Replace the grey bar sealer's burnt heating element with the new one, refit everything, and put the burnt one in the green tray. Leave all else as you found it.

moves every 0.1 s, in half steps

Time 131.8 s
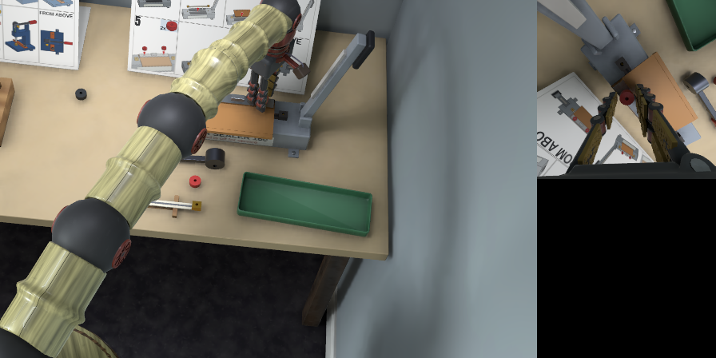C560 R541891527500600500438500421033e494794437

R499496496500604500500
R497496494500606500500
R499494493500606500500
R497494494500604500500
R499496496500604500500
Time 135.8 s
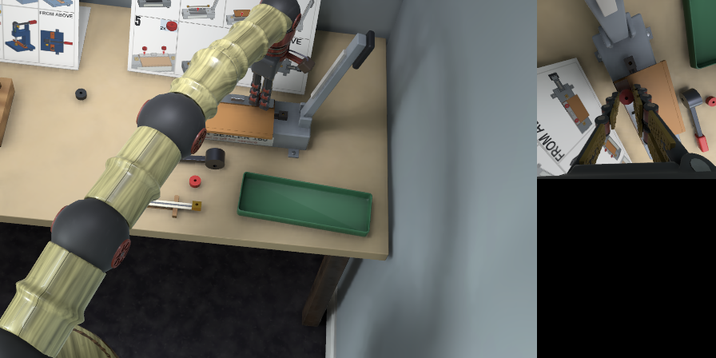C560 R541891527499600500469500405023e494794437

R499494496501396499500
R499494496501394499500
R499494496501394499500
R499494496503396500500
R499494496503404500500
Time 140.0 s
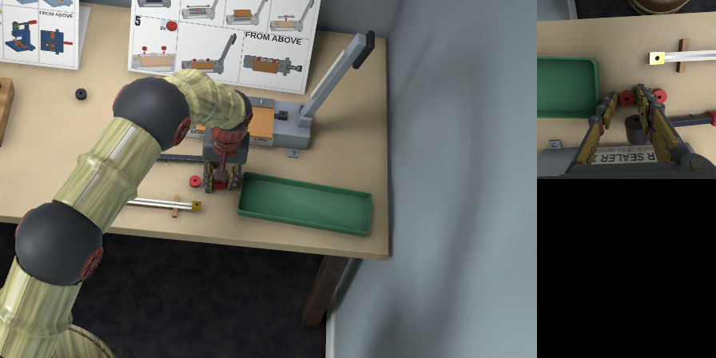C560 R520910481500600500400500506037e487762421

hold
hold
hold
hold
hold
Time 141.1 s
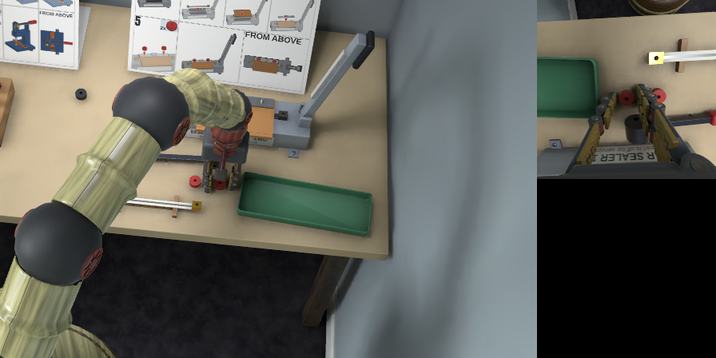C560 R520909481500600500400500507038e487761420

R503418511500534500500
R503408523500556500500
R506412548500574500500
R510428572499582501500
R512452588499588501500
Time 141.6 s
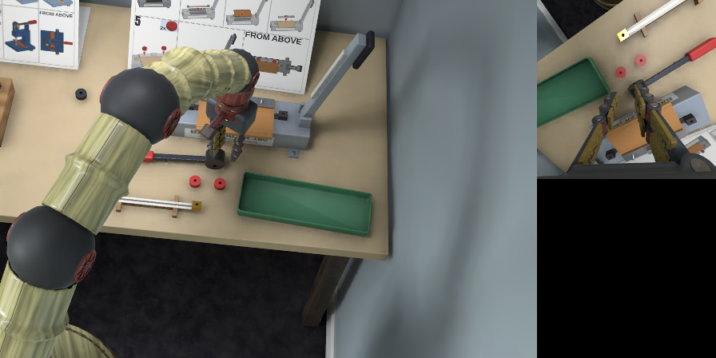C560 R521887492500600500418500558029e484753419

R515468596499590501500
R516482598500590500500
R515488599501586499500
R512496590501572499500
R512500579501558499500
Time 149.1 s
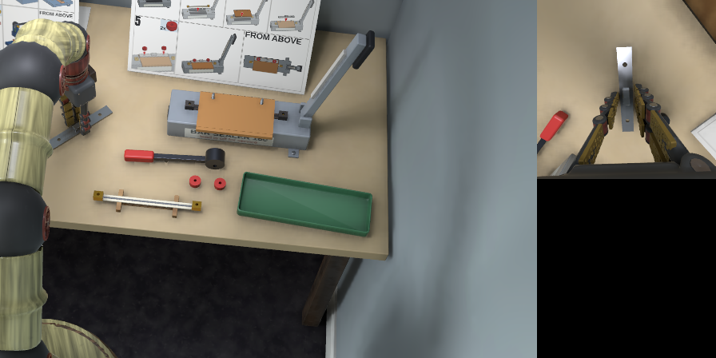C560 R440909513501600499433501575030e441768437

hold
hold
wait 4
R499498499
hold
hold
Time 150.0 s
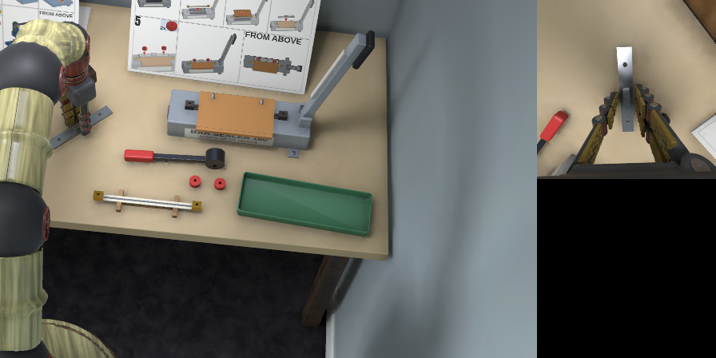C560 R440909513501600499433501575030e441768437

hold
R504472499501502501540
R513450499501504501540
R538440501500510500540
R565448500500516500540
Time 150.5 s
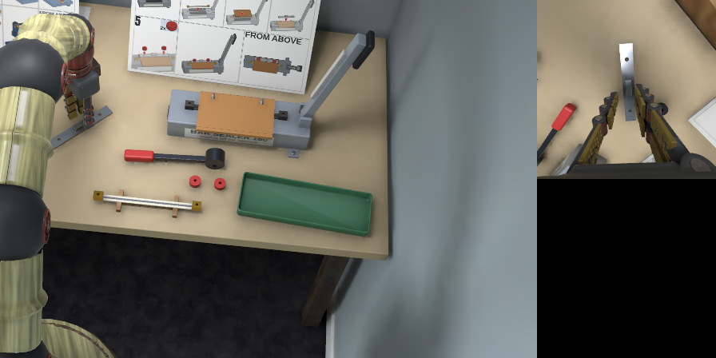C560 R444901513500600500436500577030e444763434

R586456504500522500540
R595466504500524500540
R599474505500526500540
R598476504501526499540
R598478504501528499540
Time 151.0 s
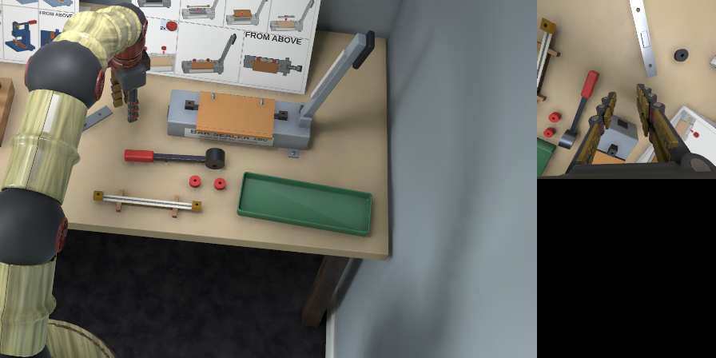C560 R467893515499600500454499589037e457760432

R598480504501530499540
R598484504500530500540
R598486504501528499540
R599486505501528499540
R600486504501528499535
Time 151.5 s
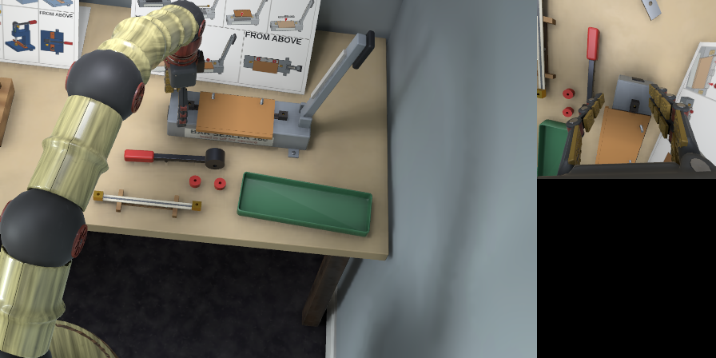C560 R497889517500600502482498598085e472763431

R599490502501526499500
R598492504501524499500
R591498502500520500500
R578506504501516499500
R552516501501510499500
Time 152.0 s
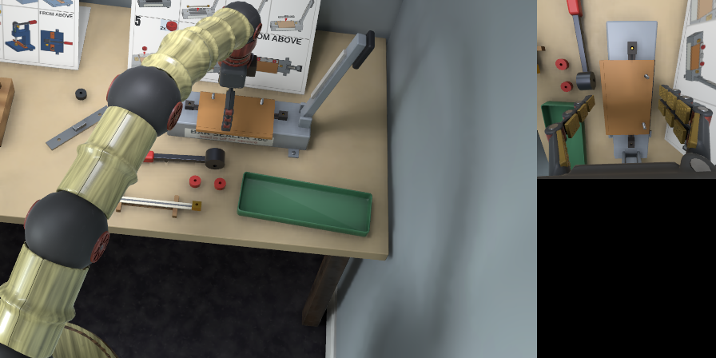C560 R523889519499600502503498600111e485772432

R530520498501506499500
R510512496
R500500497
hold
hold
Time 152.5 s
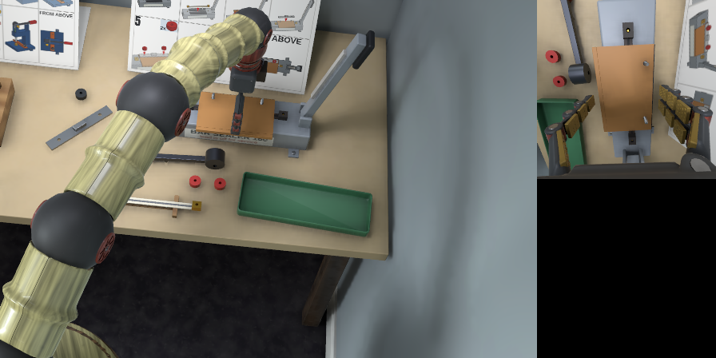C560 R527892519500600502506498600111e487775432

R499510496
R499520496
R497522497
R499512499501500499500
R497504497
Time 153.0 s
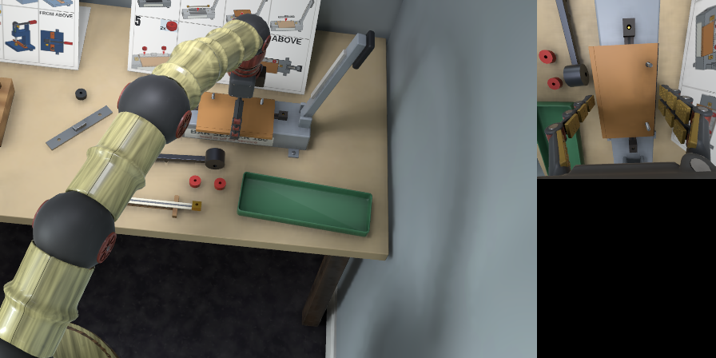C560 R527897519500600502506498600111e487778433

hold
hold
hold
R500496497500500500489
hold
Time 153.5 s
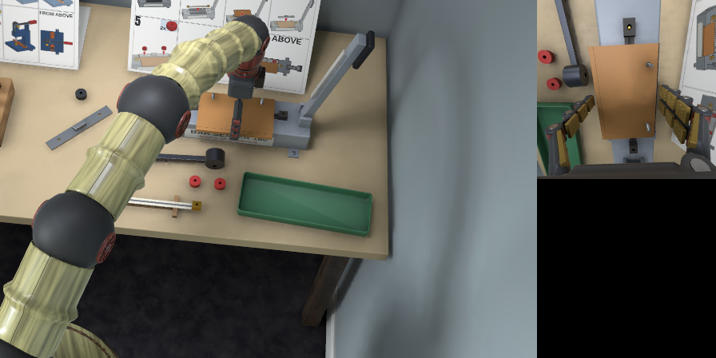C560 R527898519500600502506498600111e487778433

hold
hold
hold
hold
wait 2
R497494494
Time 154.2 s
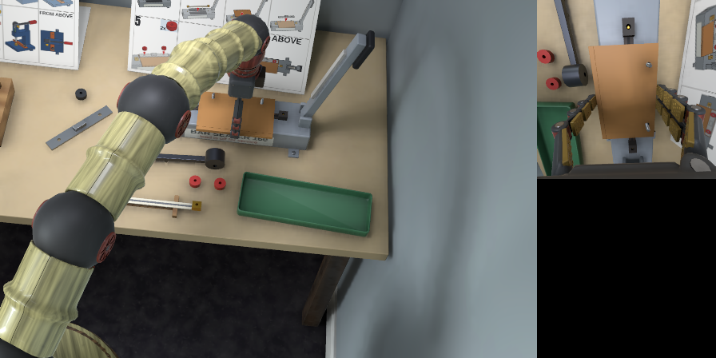C560 R527897519500600503506497600102e487778433

R497490494
R499486496
R499482496
R497478494
R497474494
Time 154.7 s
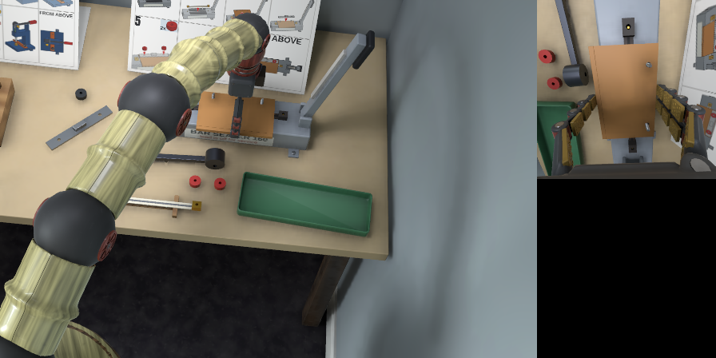C560 R527897519500600501506499600102e487777433

R497470494
R499464496
R499458496
R499456496
R499480496
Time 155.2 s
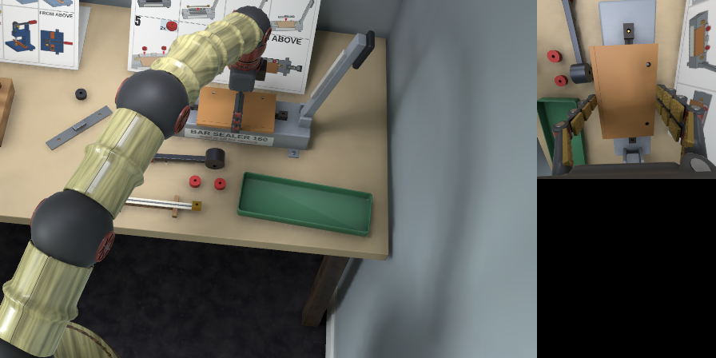C560 R526891518501600502506498600102e487773432

hold
hold
hold
R483478494501496499500
R463466489503492500500
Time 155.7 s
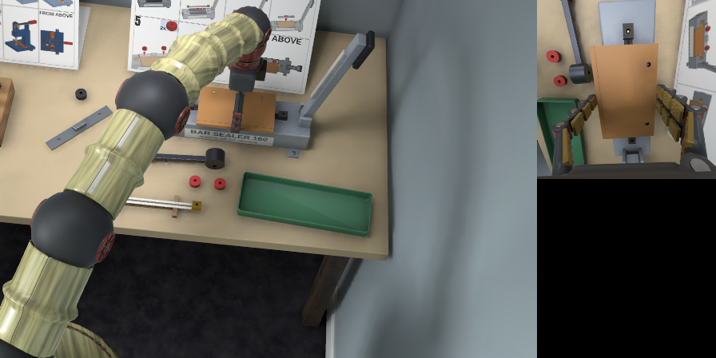C560 R526891519500600502505498600101e486773432

R435468489503488500500
R411482488501482501500
R398492486501476504500
R397498485501474504500
R397502485504474504500
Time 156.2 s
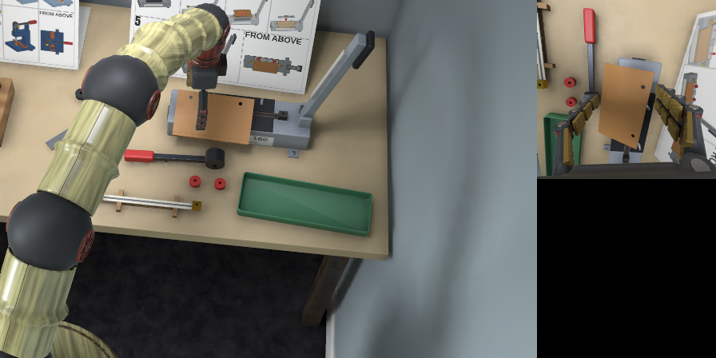C560 R502887516498600505486495599100e475761429

R417500488504478504500
R459498490
hold
R504498499499500501500
hold
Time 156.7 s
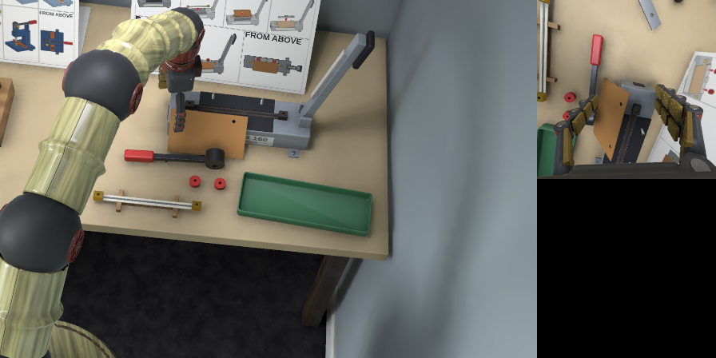C560 R492888514496600506476493597100e470758428

hold
R500486497496502499460
R506478497492506500460
R511478500489508500460
R518480501487508499500
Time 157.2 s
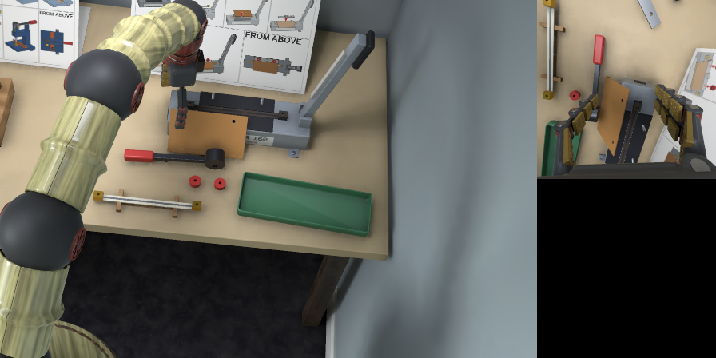C560 R493886514496600502479498598099e470759430

R527484501484510499460
R531486503483510497460
R534490503483510497460
R535492504483510497460
R535494504483512497460
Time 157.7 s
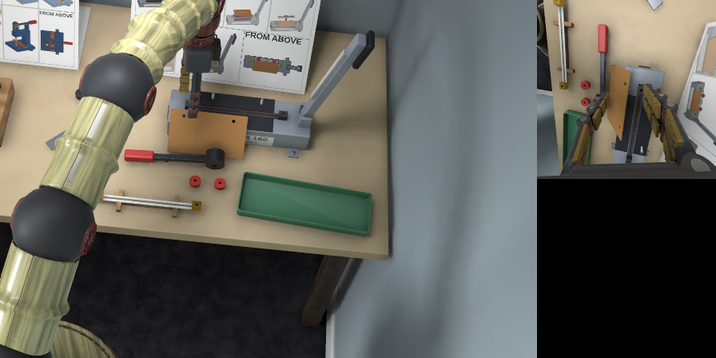C560 R502883516497599485490515598057e475770436

R534496503482512496463
R534498503482510496500
R533500501484510496500
R530504498484508496500
R524506496484508496500
